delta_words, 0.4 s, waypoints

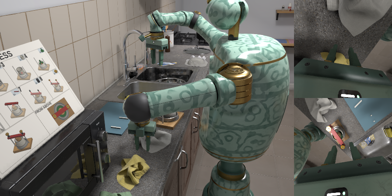R 38 398 1399, 0 100 -1, -70 0 72, 40. L -43 674 1044, -2 100 0, 97 2 -23, 35. Base. Camera 726, -1 39 92, 100 4 0

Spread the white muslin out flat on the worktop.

R right 0 L right 14 up 11 away 21 cw 17 B500500500
